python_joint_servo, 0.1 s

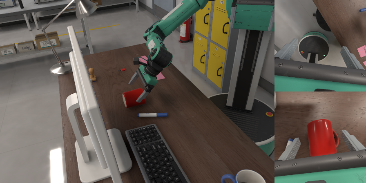R joints 43 41 -43 89 18 -100 65, 675 -444 85, 27 -55 -79, -69 -68 24, 106. L joints 109 14 -88 84 -72 98 -108, 578 -14 399, 0 0 -100, 0 -100 0, 110. Torso joints 591. Camera 1447 6 688, -72 -41 -56, -45 89 -8
right.servo_j([0.750, 0.720, -0.753, 1.560, 0.309, -1.751, 1.132])
right.gripper.move(0.106)
left.servo_j([1.903, 0.246, -1.533, 1.472, -1.261, 1.717, -1.886])
left.gripper.move(0.110)
torso.move(0.591)

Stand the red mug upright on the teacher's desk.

right.servo_j([0.720, 0.718, -0.756, 1.516, 0.293, -1.686, 1.136])
